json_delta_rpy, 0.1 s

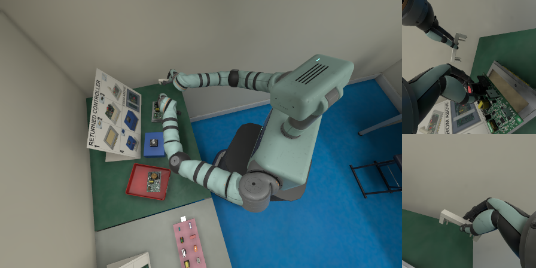R 660 -192 131, 45 9 -89, 43 -89 13, 9, tips 12 30 105, 18 52 107, 2 51 108. L 643 -46 96, 44 16 -88, -47 88 -7, 21, tips 13 -22 106, 18 -57 106, 4 -55 107. Base. Camera 230 348 1005, 12 -34 -93, -90 -43 3

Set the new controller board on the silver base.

{"right": {"position": {"x": 0.0, "y": -0.4, "z": 0.0}, "grip": 0.00}, "left": {"position": {"x": 2.4, "y": -6.1, "z": -4.5}, "grip": 0.08}}
